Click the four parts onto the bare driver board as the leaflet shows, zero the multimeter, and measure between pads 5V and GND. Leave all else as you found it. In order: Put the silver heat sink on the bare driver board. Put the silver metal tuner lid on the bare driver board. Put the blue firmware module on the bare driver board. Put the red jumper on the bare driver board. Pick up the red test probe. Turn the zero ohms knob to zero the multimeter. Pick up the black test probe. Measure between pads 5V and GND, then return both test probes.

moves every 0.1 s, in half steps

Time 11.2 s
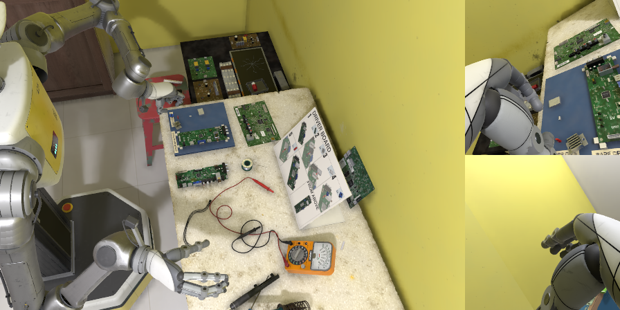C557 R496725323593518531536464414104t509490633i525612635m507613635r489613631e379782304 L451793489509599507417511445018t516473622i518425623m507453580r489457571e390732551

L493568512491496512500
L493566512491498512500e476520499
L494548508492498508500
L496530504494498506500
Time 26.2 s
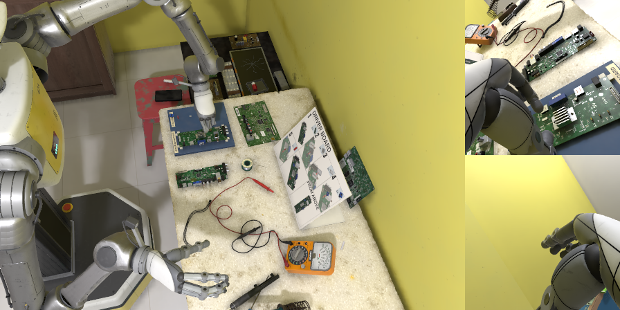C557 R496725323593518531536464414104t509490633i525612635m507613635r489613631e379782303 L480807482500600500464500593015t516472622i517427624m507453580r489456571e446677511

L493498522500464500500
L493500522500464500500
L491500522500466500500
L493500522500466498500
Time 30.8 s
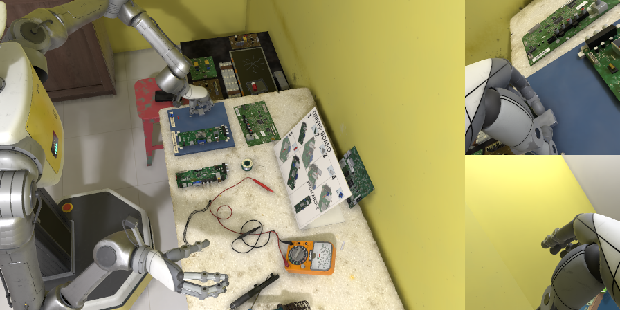C557 R496725323593518531536464414104t509490633i525612635m507613635r489613631e379782304 L476819508500600500406500467006t517465622i518432623m507453580r489456570e400719551

Lt500496499i500504499
Lm500500496r500500497
Li501504499m500500497r500500497
Lm500500497r500500497
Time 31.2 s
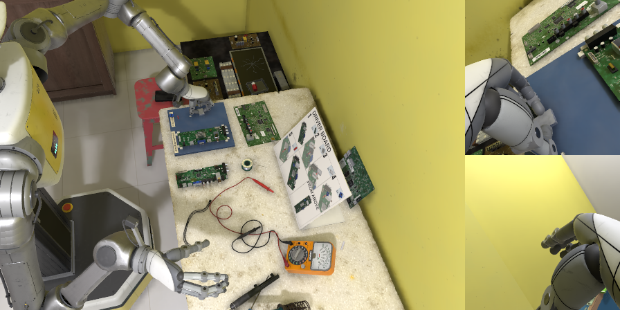C557 R496725323593518531536464414104t509490633i525612635m507613635r489613631e379782304 L476819508500600500406500467005t517464622i518432623m507453575r489456566e400719551

Lm500500497r500499497
L500496498
L500490496
L504476490500502500500
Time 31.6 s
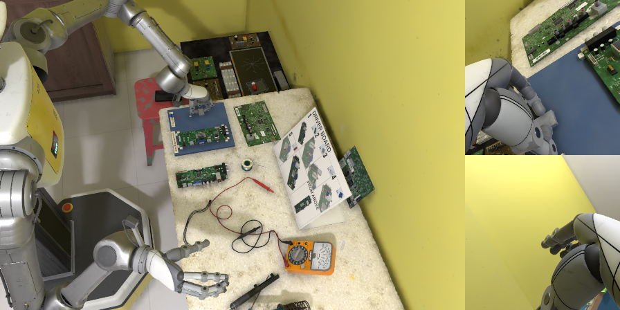C557 R496725324593518531536464414104t509490633i525612635m507613635r489613631e379782304 L476818508500600500405500467005t517464622i519433623m507453572r489455564e400719551

L509464482t500496499m500499499e514478499
L516460467498504500500e524480493
L522464453498506500500e529490487
L529478439496506500500e541504476
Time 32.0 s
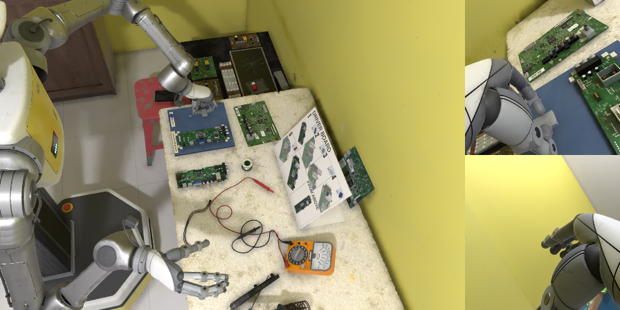C557 R496725324593518531536464414104t509490633i525612635m507613635r489613631e379782304 L481810499500600499404500471005t517464622i519433623m507452571r489455564e404715550

L537490428496506498500
L538498424496508498500
L538498424498508498500
L533502434498506498500
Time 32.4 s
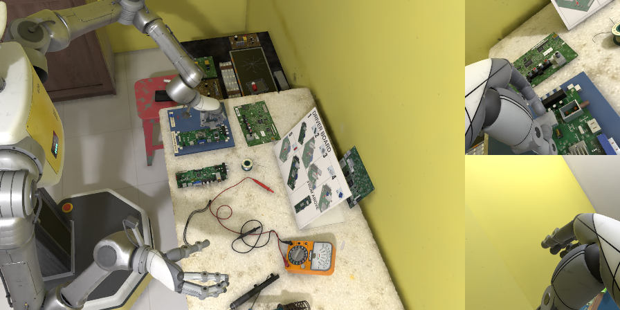C557 R496725323593518531536464414104t509490633i525612635m507613635r489613631e379782304 L490810483501600496403500476005t517464622i519433623m507452571r489455564e415719542

L524506449498506498500
L515506469
L505504486
L502500494
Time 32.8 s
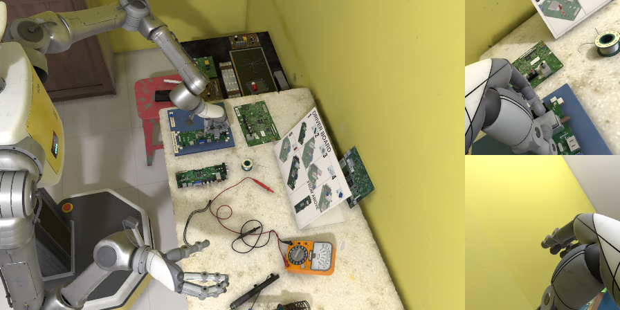C557 R496725323593518531536464414104t509490633i525612635m507613635r489613631e379782304 L493811477501600496402500478005t517464622i519433623m507452571r489455564e420722537

hold
L498498500
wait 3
L498500500498500498500
hold
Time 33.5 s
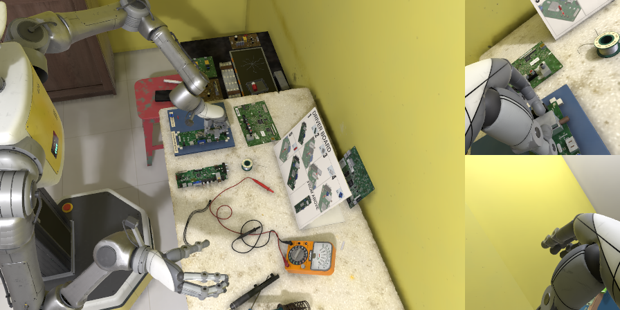C557 R496725323593518531536464414104t509490633i525612635m507613635r489613631e379782304 L493812477502600495402501478005t517464622i519433623m507452571r489455564e420722537

L496500500496498496500
L496502500494496494500
L496504502496496494500
L496504500496498494500
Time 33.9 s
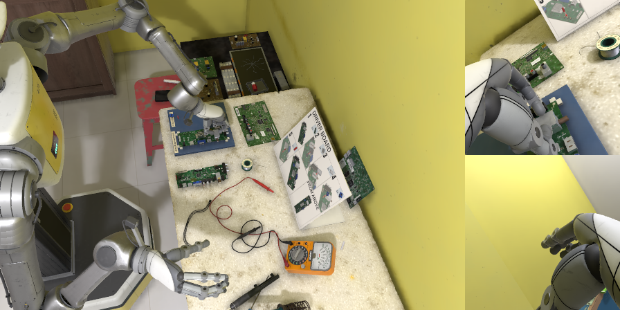C557 R496725323593518531536464414104t509490633i525612635m507613635r489613631e379782304 L493812477505600492403503476005t517464622i519433623m507452571r489455564e418724538

L498504500
L498506500
L498506500
hold
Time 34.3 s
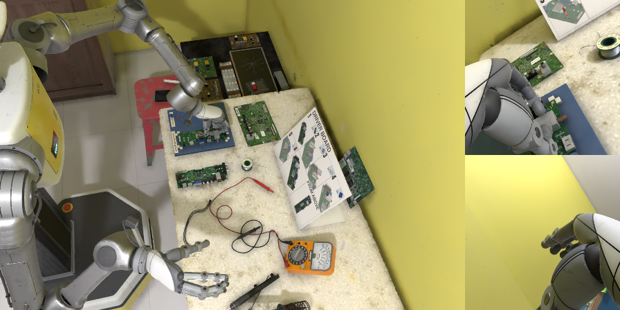C557 R496725323593518531536464414104t509490633i525612635m507613635r489613631e379782304 L493814477507599491403504475005t517464622i519433623m507452571r489455564e417725539

L498500500
hold
hold
L498500500
L498504498
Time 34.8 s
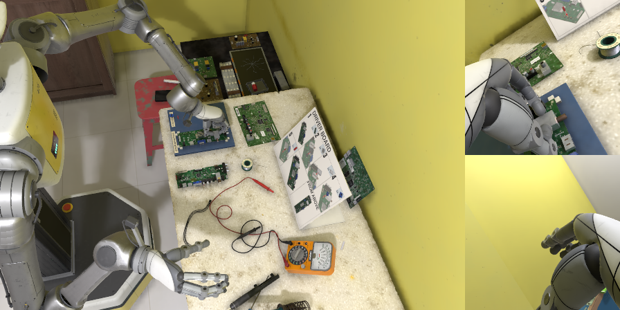C557 R496725323593518531536464414104t509490633i525612635m507613635r489613631e379782304 L493814477507599491403504475005t517464622i519433623m507452571r489455564e417725539

L496508498
L494510500
L494512500
L494514500
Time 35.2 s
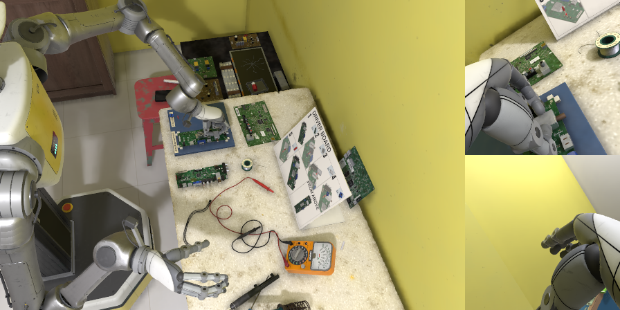C557 R496725323593518531536464414104t509490633i525612635m507613635r489613631e379782304 L493815477507599491403505476005t517463622i519432623m507452571r489455564e417726538

L496510500
L496506500t501498500i500503500
L498500500t500499500i500501500
L498496500t500501500i500499500
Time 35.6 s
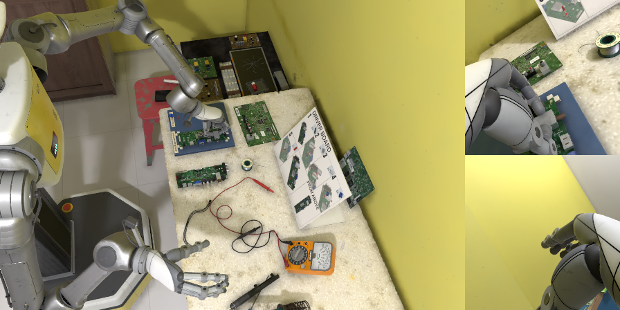C557 R496725323593518531536464414104t509490633i525612635m507613635r489613631e379782304 L493815477507599491403505476005t517463622i519432623m507452571r489455564e417726538

L498492500
L498486502t500502500
L494476504t499506500i499496500m500501503r500501503
L492470506t499507501i499495501m500501506r500501505
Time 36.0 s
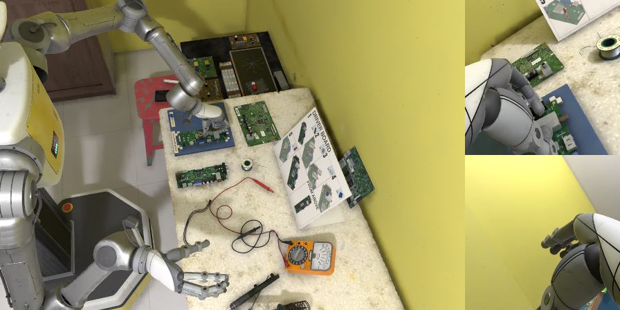C557 R496725323593518531536464414104t509490633i525612635m507613635r489613631e379782303 L492812477507599491403504475008t517466622i518430623m507453572r489456565e417724539

L492472508t499506500m500500506r500501505
L492478508m500500505r500500504
L494488504t500502500
hold
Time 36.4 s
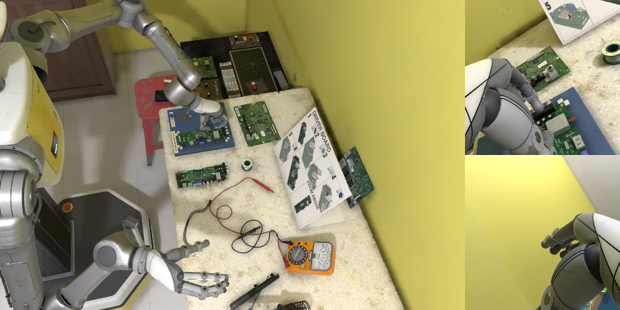C557 R496725323593518531536464414104t509490633i525612635m507613635r489613631e379782304 L491808479507599491403505475016t516472622i518426623m507453579r489456570e415721541

L498498500r500500501
hold
L496498502t500498500i500502500m500500501
L484498509500502500500t500499500i500501500
L469498518500504500500t500496499i500504499m500500498r500500498
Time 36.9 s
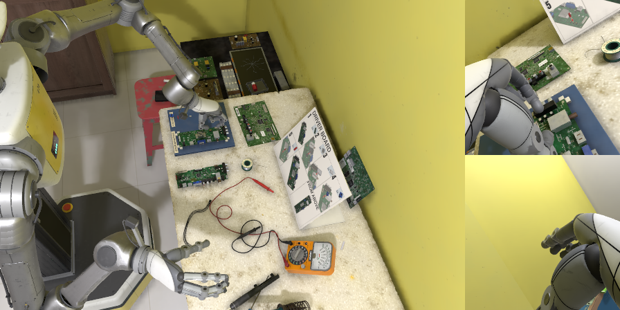C557 R496725323593518531536464414104t509490633i525612635m507613635r489613631e379782304 L489807480507599491403504476014t516471622i518428623m507453580r489456571e414720542

L447498533500508502500t500499500i499500500m499500500r499500500
L426498548500510502500t500497499i500503499m500500499r500500499
L412498554500512502500t500500501i500500501m500500501r500500501
L409498556498512504500t500498500i500502500
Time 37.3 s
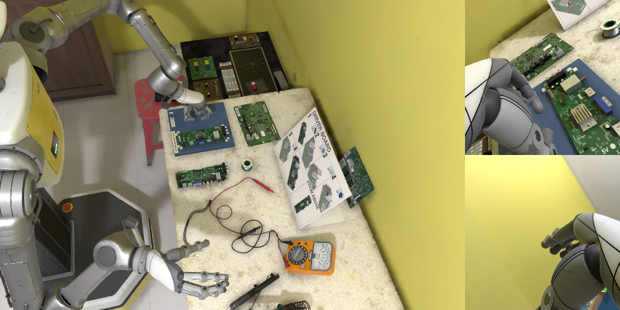C557 R496725324593518531536464414104t509490633i525612635m507613635r489613631e379782304 L472807490505599491401503484011t516469622i518429624m507454579r489456571e402715551

L407500557498512504500t500501501i500500501
L409498556500514504500
L412498554500514504500t500501500
L418498550498512504500
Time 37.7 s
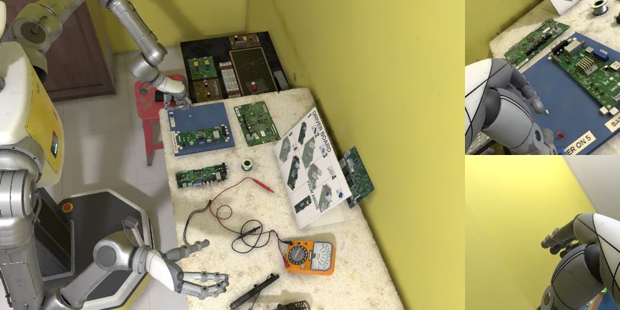C557 R496725324593518531536464414104t509490633i525612635m507613635r489613631e379782304 L453807502502599490400501494012t516469622i518429624m507454580r489456571e384706559

L438498537498508502500
L459500524500504502500
L481500511
hold
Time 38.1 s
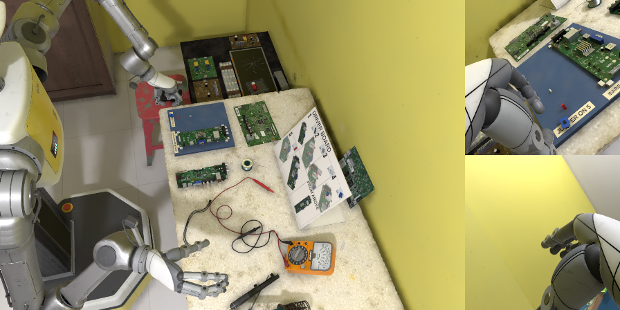C557 R496725324593518531536464414104t509490633i525612635m507613635r489613631e379782304 L445807507500599490400500497012t516469622i518429624m507454580r489456571e375701561

hold
hold
L502504494
L504514490
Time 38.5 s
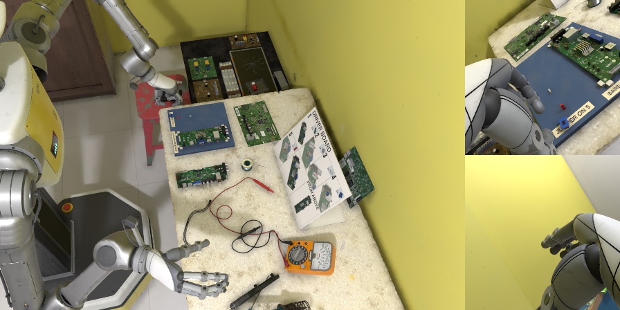C557 R496725324593518531536464414104t509490633i525612635m507613635r489613631e379782304 L446808506500599490400500497012t516469622i518429624m507454580r489456571e376701561

L505526484500498500500
L507534480
L505536484500498498500
L502532490e502540494
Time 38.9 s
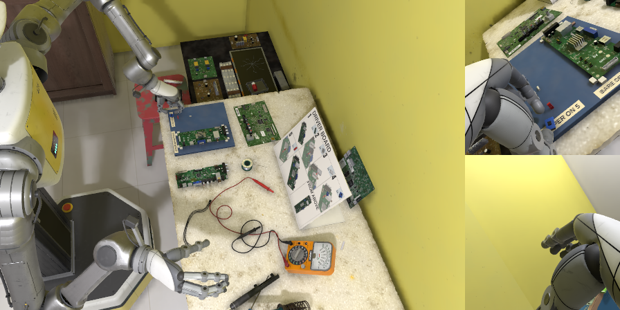C557 R496725324593519531536464414104t509490633i525612635m507613635r489613631e379782304 L447816503501599489400500495012t516469622i518429624m507454580r489456571e379709560

L500520494e492532496
L498510498e492522496
L498504500e494512498
hold
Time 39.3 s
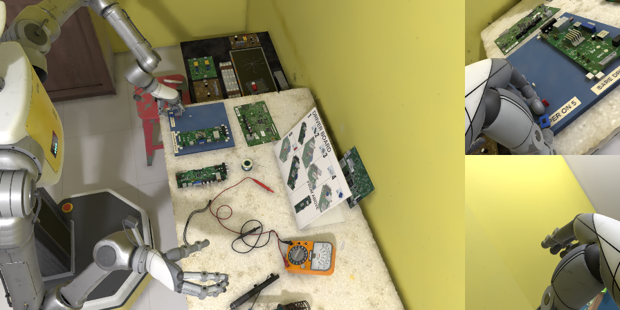C557 R496725324593518531536464414104t509490633i525612635m507613635r489613631e379782304 L447818502501599489400500495012t516469622i518429624m507454580r489456571e377714559

hold
L500498498t500498500i500503499
Lt501495500i501506499
hold
Lt501495500i501505500
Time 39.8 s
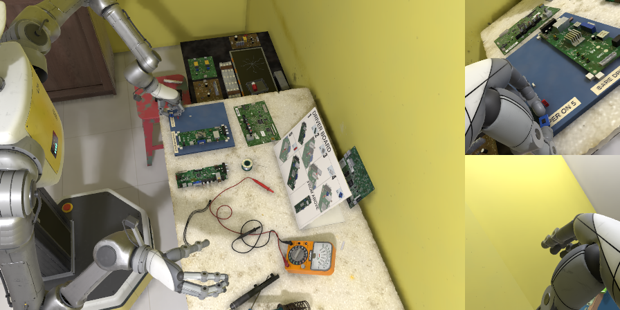C557 R496725324593518531536464414104t509490633i525612635m507613635r489613631e379782304 L447818502501599489400500495006t517466622i519434623m507454580r489456571e377714559

Lt501495500i500504500
Lt500499500i500502500
Lt500498499i500502499r500500499
Lt500497498i500503498m500500497r500500497
Lt500495499i500504499
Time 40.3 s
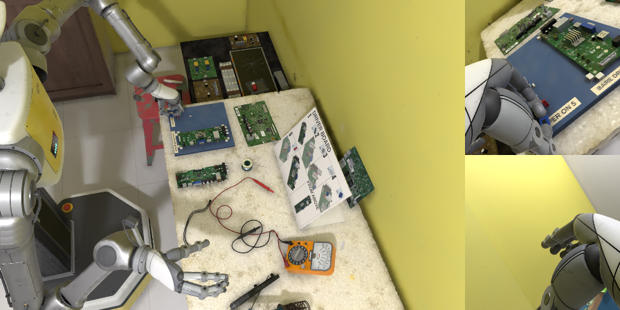C557 R496725324593518531536464414104t509490633i525612635m507613635r489613631e379782304 L447818502501599489400500495002t517463622i519436623m507453579r489456570e377714559

Lt500496499m500500496r500500497
Lt500496499m500500497r500500497
Lt500496499i501503498m500500497r500500497
Lt500496499m500500497r500499497
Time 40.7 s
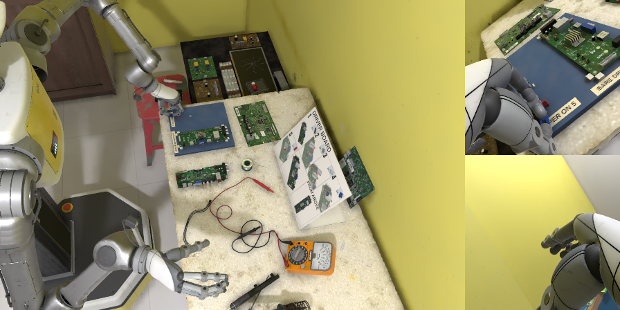C557 R496725324593518531536464414104t509490633i525612635m507613635r489613631e379782304 L447818502501599489400500495002t517463622i519437623m507453574r489456566e377714559

hold
L498498500
L498494498
L502486498
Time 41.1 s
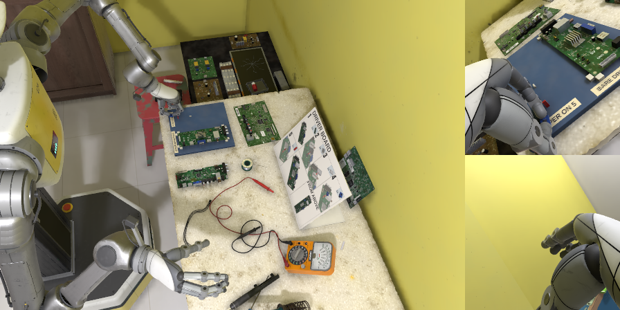C557 R496725324593518531536464414104t509490633i525612635m507613635r489613631e379782304 L447817502501599489400500495000t518461622i519438622m507453572r489455564e377714559

L508476496500498500500i500502500m500499499
L519466489500496500500
L535462480500494500500
L557472471498494500500i500503499
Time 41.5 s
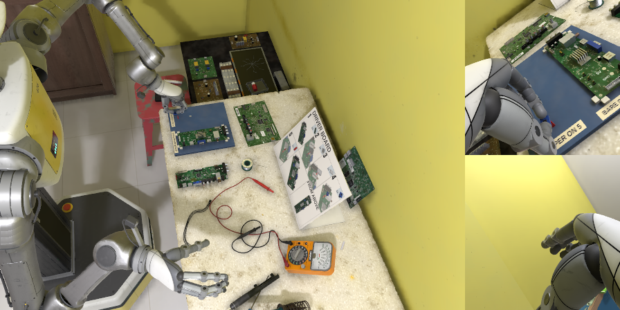C557 R496725324593518531536464414104t509490633i525612635m507613635r489613631e379782304 L453810499501599489400500492000t518461622i519438623m507452571r489455564e380711559

L572484464498492500500
L582492460500490500500
L586498456500490500500
L586500456500490500500
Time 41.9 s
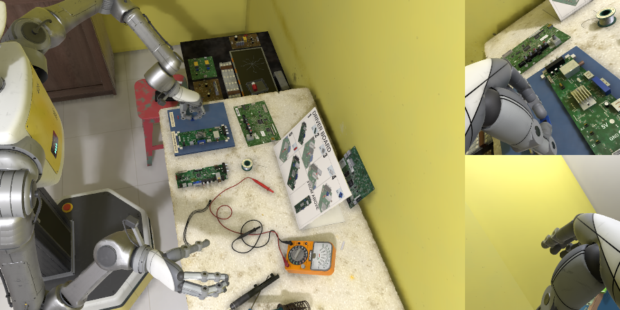C557 R496725324593519531536464414104t509490633i525612635m507613635r489613631e379782304 L472810491501599488401500485000t518461622i519438623m507452571r489455564e394717554

L584500458500490498500
L570504465500492498500
L551508474500494498500
L529508485500496498500
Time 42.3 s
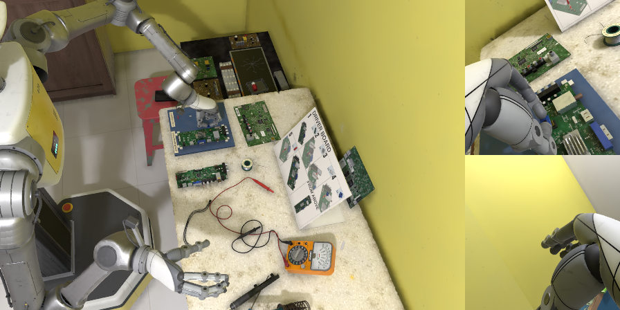C557 R496725323593519531536464414104t509490633i525612635m507613635r489613631e379782304 L486811484502599488402500480000t518461622i519438623m507452571r489455564e407723546

L512506493
L502504498
hold
hold
hold
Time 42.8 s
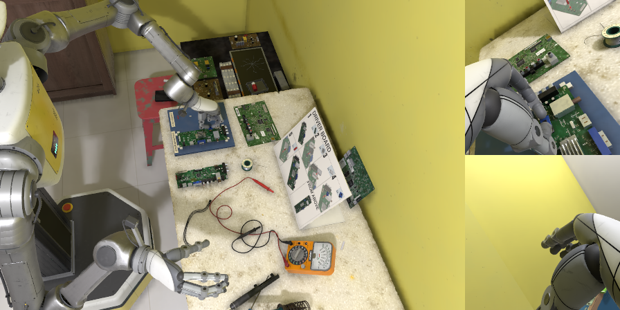C557 R496725323593518531536464414104t509490633i525612635m507613635r489613631e379782304 L487812483503599488402500479000t518461622i519438623m507452571r489455564e409725544

L498498502498498498500
hold
L498500502496496498500
L498500502494494498500
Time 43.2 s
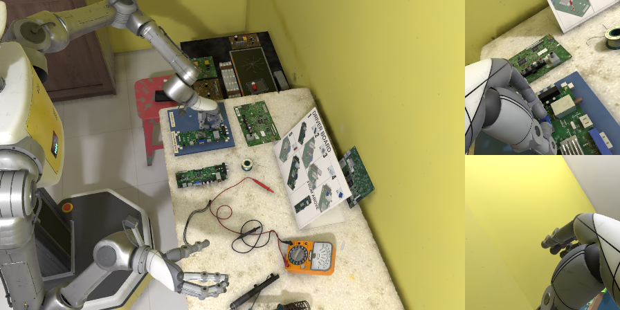C557 R496725323593518531536464414104t509490633i525612635m507613635r489613631e379782304 L487812484504599486403501477000t518461622i519438623m507452571r489455564e408725545

L498500502492494498500
L498500502494496498500
L498504502496498498500
L498504500
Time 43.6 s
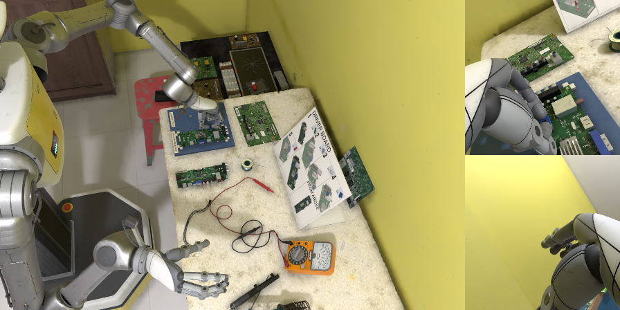C557 R496725323593518531536464414104t509490633i525612635m507613635r489613631e379782304 L487813484505598482403501474000t518461622i519438623m507452571r489455564e406726545

L498504500
hold
L498502500
hold
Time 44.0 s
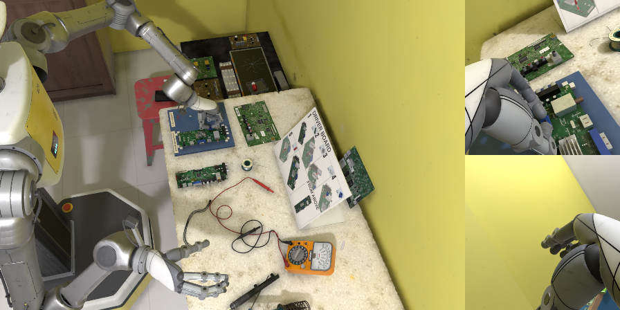C557 R496725323593518531536464414104t509490633i525612635m507613635r489613631e379782304 L487814484506598482403501474000t518461622i519438623m507452571r489455564e406727545

hold
L498498500
L498496500
L500492500
L500490500
L498492498
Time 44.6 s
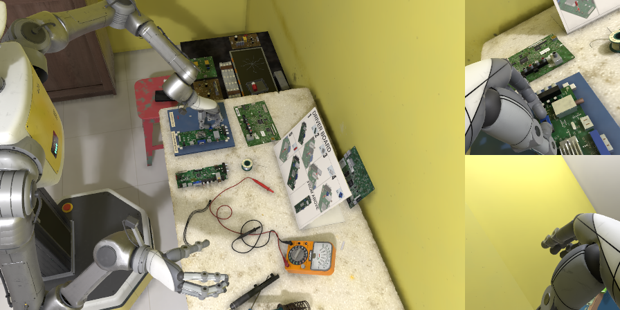C557 R496725323593518531536464414104t509490633i525612635m507613635r489613631e379782304 L487813484506598482403501474000t518461622i519438623m507452571r489455564e406726546

L498494498
hold
hold
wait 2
L498498500500500502500
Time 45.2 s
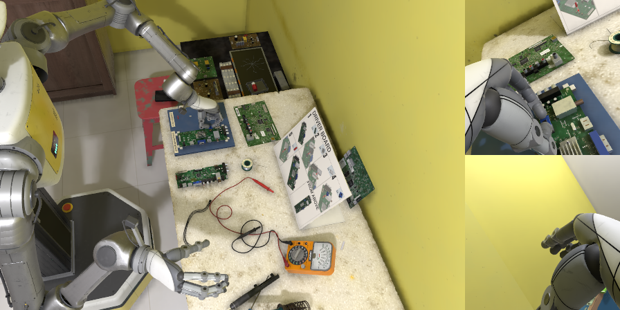C557 R496725323593518531536464414104t509490633i525612635m507613635r489613631e379782304 L487812484506598482403501474000t518461622i519438623m507452571r489455564e406726546

hold
L500500500500500502500
L500500502500500502500
L500502502500500502500
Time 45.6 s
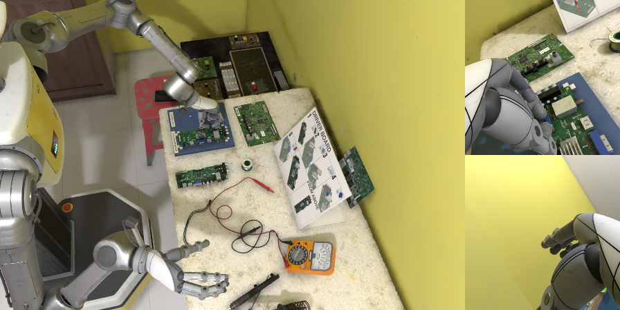C557 R496725323593518531536464414104t509490633i525612635m507613635r489613631e379782304 L487812484504598482403499474000t518461622i519438623m507452571r489455564e407725545

L498504500
L498504498
L498502500
L498502500
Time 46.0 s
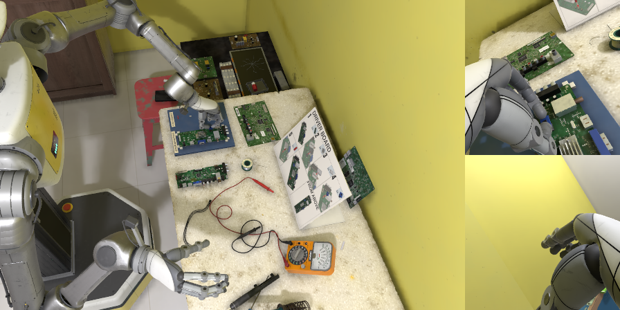C557 R496725323593518531536464414104t509490633i525612635m507613635r489613631e379782304 L487813484503598482403498474000t518461622i519438623m507452571r489455564e407726545

hold
Lt500498500
hold
hold
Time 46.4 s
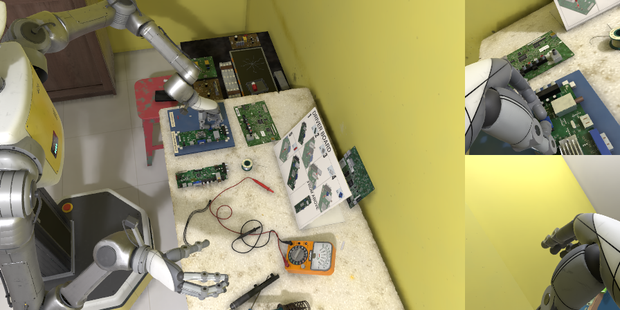C557 R496725323593518531536464414104t509490633i525612635m507613635r489613631e379782304 L487814484503598482403498474000t518460621i519440622m507453571r489455564e407726545

Li500502500
L500504500
L500508498t500498499
L498510498
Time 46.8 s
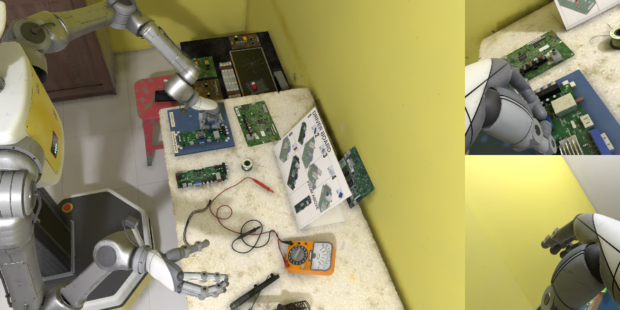C557 R496725323593518531536464414104t509490633i525612635m507613635r489613631e379782304 L487814484503598482403499474000t518460621i519440623m507453571r489455564e407726545

L496514498
L496516498
L496516498
hold
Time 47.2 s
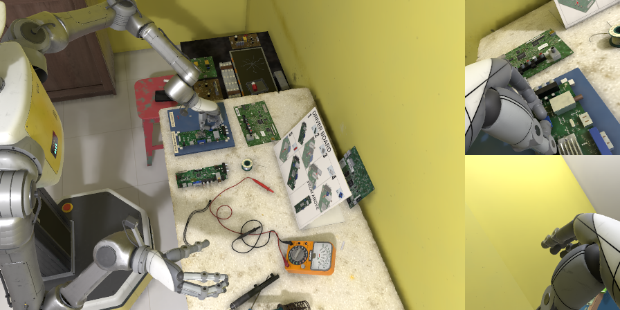C557 R496725323593518531536464414104t509490633i525612635m507613635r489613631e379782304 L487815484504598482403499474000t518459620i519439623m507453571r489455564e407727545

L496506500
L498504500
L498502500
L498500500
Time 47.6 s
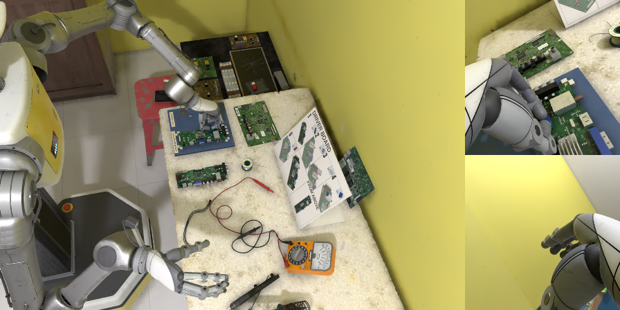C557 R496725323593518531536464414104t509490633i525612635m507613635r489613631e379782304 L487815484503598482403498474000t518459621i519439623m507453571r489455564e407727545

Lt500498501i501503499
L498500500
hold
hold
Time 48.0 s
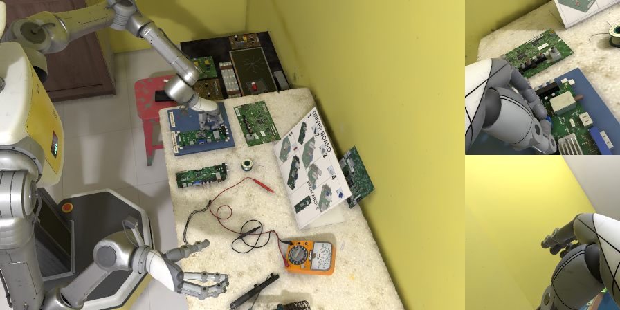C557 R496725323593518531536464414104t509490633i525612635m507613635r489613631e379782304 L487815484503598482403498474000t518459621i519439624m507453571r489455564e407727545

hold
Lt500501500i500501499m500500502r500500501
Lt499506501i499495500m500500506r500501505
Lt498509501i498492500m500501508r500501506
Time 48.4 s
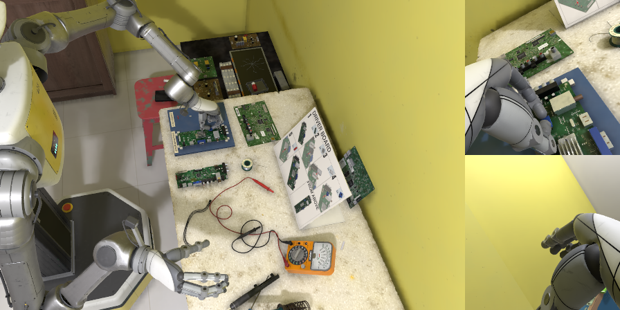C557 R496725323593518531536464414104t509490633i525612635m507613635r489613631e379782304 L487815484503598482403498474000t518460621i519436623m507453575r489456567e407727545

Lt498510502i498492501m500502505r500501506
Lt498510502i499496500m499500502
Lt499508502m499499501r500500501
Lt499507502m500499501
